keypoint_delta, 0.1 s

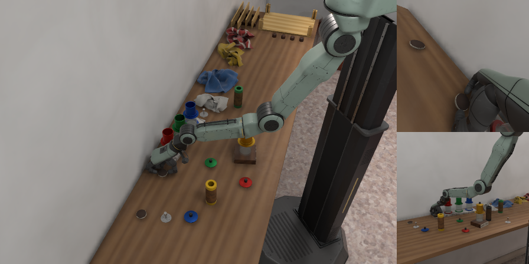R -198 1328 1081, -1 100 0, -100 -1 0, 28, tips 21 24 130, 22 89 131, 7 52 88, -13 48 79. Base. Camera 2180, -2 70 71, 100 3 0

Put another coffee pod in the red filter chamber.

R500505500504499500495499500t500500499i500500500m500500501r500500501 B500500500
